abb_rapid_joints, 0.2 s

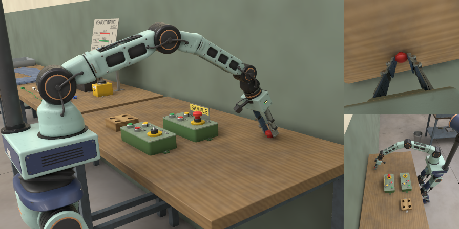R joints 11 68 6 54 -2 31 -8, 814 -96 33, 46 0 -89, 0 100 0, 38. Torso joints 417. Base. Camera -275 -1117 522, 51 82 -27, 84 -54 -7
MoveAbsJ [11.0,67.9,6.1,53.8,-2.2,31.3,-8.4], vmax, fine, tool0;
g_MoveTo 38.4;
Set_torso [416.8];
Set_base [0.0,0.0,0.0];

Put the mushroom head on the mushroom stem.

g_MoveTo 32.6;
Set_base [-0.1,0.0,0.0];
